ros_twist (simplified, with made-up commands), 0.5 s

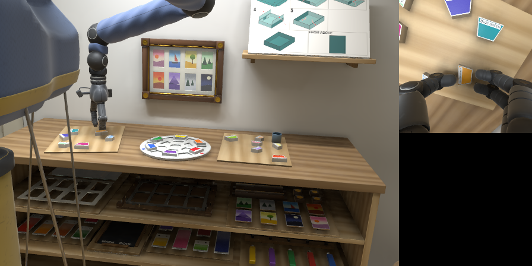R 720 2 835, 0 0 -100, 87 50 0, 35, tips 0 -29 159, 15 28 160, -15 28 160. Base. Camera -689 -570 1263, 95 12 -29, 13 -99 3

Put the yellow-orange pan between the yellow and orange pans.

twist: {linear: {x: 0.001, y: -0.001, z: -0.028}, angular: {x: 0.00, y: 0.00, z: 0.00}}
gripper: {position: 0.025}
thumb: {thumb_x: 0.000, thumb_y: 0.010, thumb_z: 0.000}
index: {index_x: 0.000, index_y: -0.010, index_z: 0.000}
middle: {middle_x: 0.000, middle_y: -0.008, middle_z: 0.000}
cmd_vel: {linear: {x: 0.000, y: 0.000}, angular: {z: 0.000}}
